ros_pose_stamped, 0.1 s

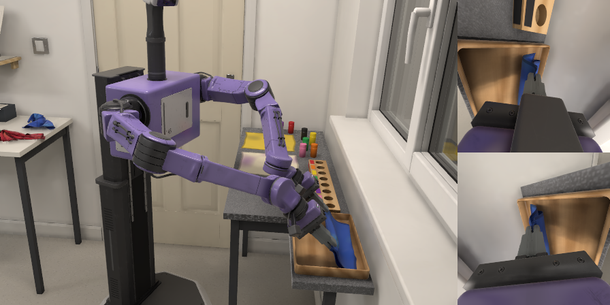R 729 -196 871, 69 24 -69, -65 -23 -73, 3. L 665 -14 872, 69 25 -68, 65 23 73, 2. Base. Camera 900 -1240 1515, -39 85 -36, 90 43 2
right_pose: {position: {x: 0.7286, y: -0.1959, z: 0.8715}, orientation: {x: -0.749, y: 0.531, z: -0.228, w: 0.323}}
right_gripper: {position: 0.0028}
left_pose: {position: {x: 0.6645, y: -0.0135, z: 0.8720}, orientation: {x: 0.530, y: 0.749, z: 0.326, w: 0.227}}
left_gripper: {position: 0.0022}
base: {forward: 0.0000, left: 0.0000, turn_left: 0.000}

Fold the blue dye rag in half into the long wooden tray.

right_pose: {position: {x: 0.7119, y: -0.2016, z: 0.8567}, orientation: {x: -0.750, y: 0.533, z: -0.225, w: 0.321}}
right_gripper: {position: 0.0005}
left_pose: {position: {x: 0.6473, y: -0.0192, z: 0.8568}, orientation: {x: 0.530, y: 0.751, z: 0.321, w: 0.226}}
left_gripper: {position: 0.0000}
